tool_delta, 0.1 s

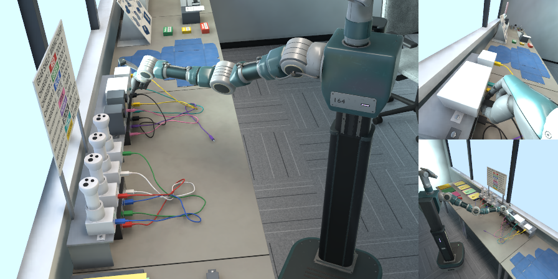R -379 1023 1843, -45 89 -1, -2 0 100, 6, tips 16 32 124, 15 62 125, 6 45 63, -10 43 56, -22 42 51. Base. Camera 1168, -3 57 82, 100 5 0

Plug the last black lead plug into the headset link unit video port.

R502499501501500499494t507516495i502485495m500500500r500500500l500500500 B500500500
